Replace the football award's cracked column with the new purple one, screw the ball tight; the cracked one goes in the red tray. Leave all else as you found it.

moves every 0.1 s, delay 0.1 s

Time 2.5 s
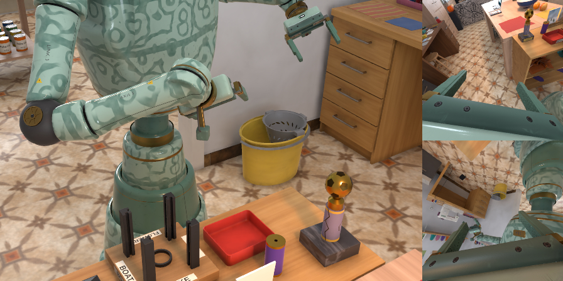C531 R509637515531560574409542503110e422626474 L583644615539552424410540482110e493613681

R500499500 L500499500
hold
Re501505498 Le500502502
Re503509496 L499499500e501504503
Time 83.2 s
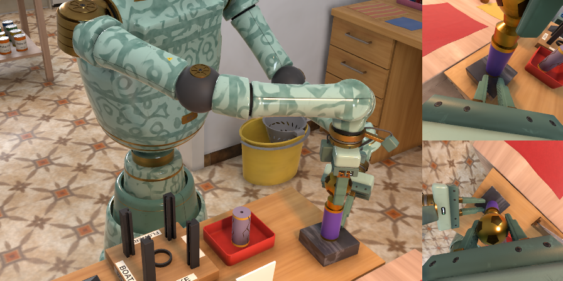C531 R570668475500600500491500400054e498610479 L573695481463559428411501546020e556654583

hold
R502501500500499500516
hold
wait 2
R500500499500487500500
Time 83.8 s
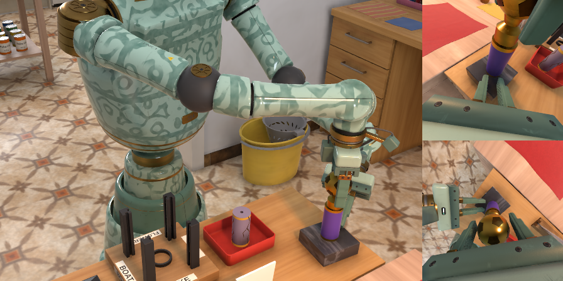C531 R570668475500600500491500400070e498610480 L573695481463559428411500546020e556654583

R500500499500465500500
R500499500500449500500
R501500499500444501500
R501500499500443501500
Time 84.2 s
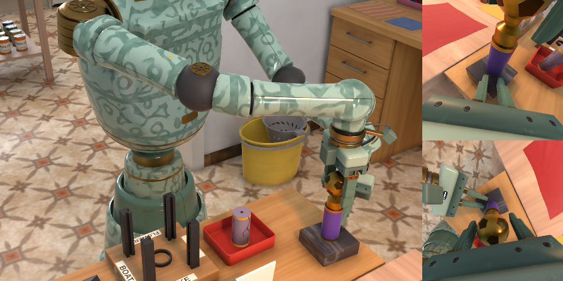C531 R570668475501600500534500406070e497608479 L573695481463559428411500546020e556654583

R501500500500443500500
R500500499500443500500
R500501499500443501500
R500501500500443501500e501499501
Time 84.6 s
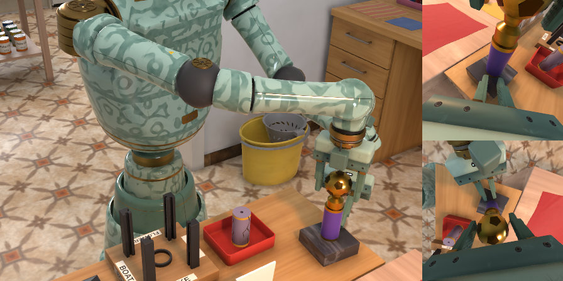C531 R570668475501600500592499462070e498606478 L573695481463559428411500546020e556654583

R501500500500443501500
R500500499500443501500
R501500499501443500500
R501501499501443500500
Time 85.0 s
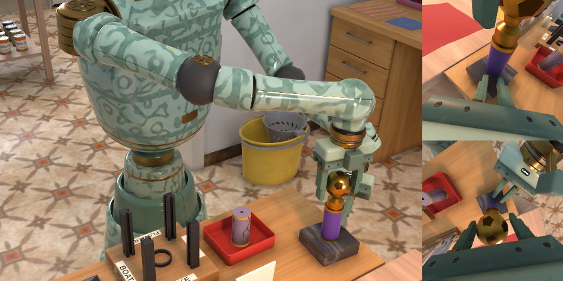C531 R570668475500600499590500543070e498605479 L573695481463559428411500546020e556654583

R500501499500443501500
R500500499500443501500
R501500500500443500500
R501500500501443500500
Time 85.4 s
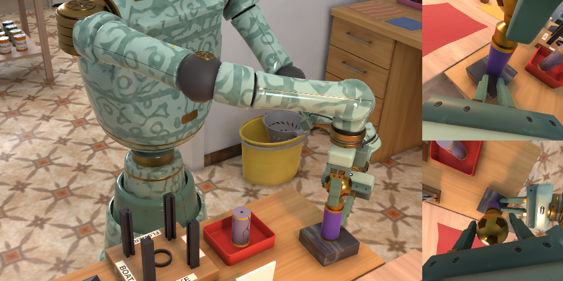C531 R570668475500600499529501596070e498603479 L573695481463559428411500546020e556654583

R500501499501443501500
R501500500500443501500
R501500500500443500500
R500500500500443500500
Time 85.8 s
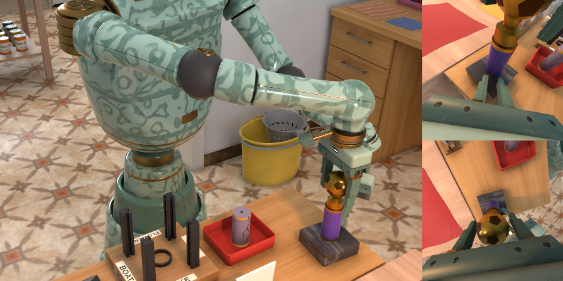C531 R570668475500600500448500586070e499602479 L573695481463559428411500546020e556654583

R500501499501443501500
R500501499501443501500
R501500500500443501500
R501500500500455500500
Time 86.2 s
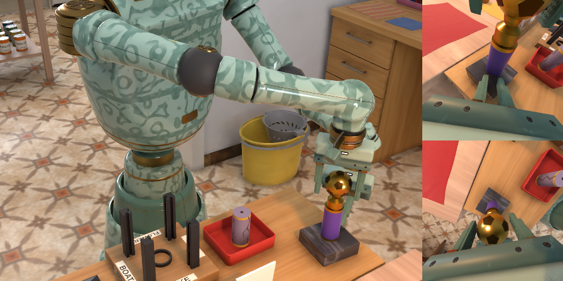C531 R570668475500600500402500519070e499600479 L573695481463559428411500546020e556654583

R501500499500477500500
hold
hold
R500501500500501500474
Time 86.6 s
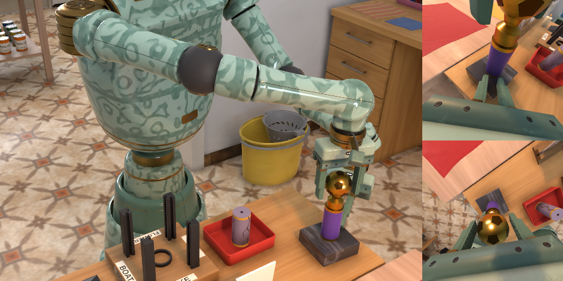C531 R570668475500600500403500478070e499600479 L573695481463559428411500546020e556654583

hold
hold
hold
R501501500500512500500
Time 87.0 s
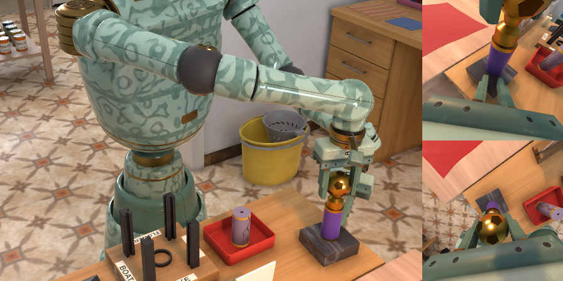C531 R570668475500600499402500478054e499600479 L573695481463559428411500546020e556654583

R501501500500534500500e500506500
R501501500500551500500
R501501500500557499500
R501501500500557499500
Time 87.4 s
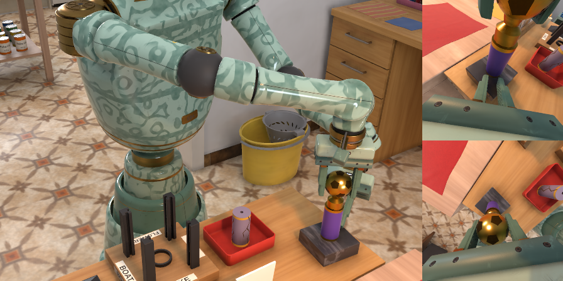C531 R570668475500600499402500521054e499601479 L573695481463559428411500546020e556654583

R501501500500557499500
R501501500500557499500
R501501500499557499500
R501501500499557499500
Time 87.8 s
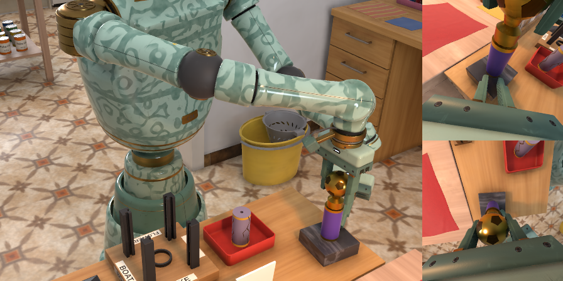C531 R570668475499600500450499587054e499602479 L573695481463559428411500546020e556654583

R501501500499557499500
R501501499499557499500
R501501500498557499500
R501501500498557500500
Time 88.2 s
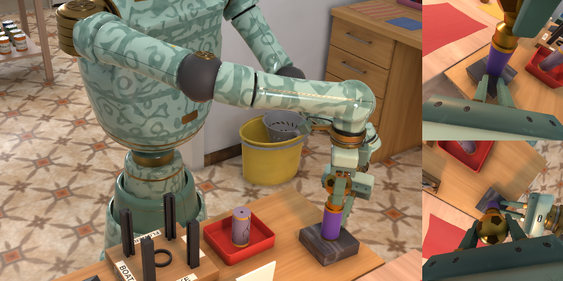C531 R570668475500600501531499595054e498603479 L573695481463559428411500546020e556654583

R501501500499557500500
R501501500499557500500
R501501500499557500500
R501501500499557500500e500507502
